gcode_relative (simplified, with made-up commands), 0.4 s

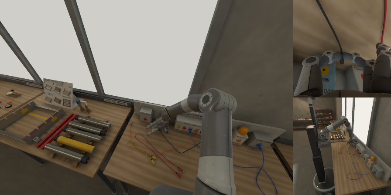R 615 190 34, 10 18 -98, -42 90 12, 0, tips 0 -12 157, 30 107 171, 0 11 159, -30 107 171. Base. Camera 23 175 899, 75 17 -64, 22 -98 0

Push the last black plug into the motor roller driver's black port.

G91 G1 X-2.5 Y0.3 Z9.2
M100 (thumb) 0.0 -1.1 0.6
M100 (index) 0.0 0.2 -0.6
M100 (middle) 0.0 1.1 0.6
M100 (ring) 0.0 8.4 -6.0
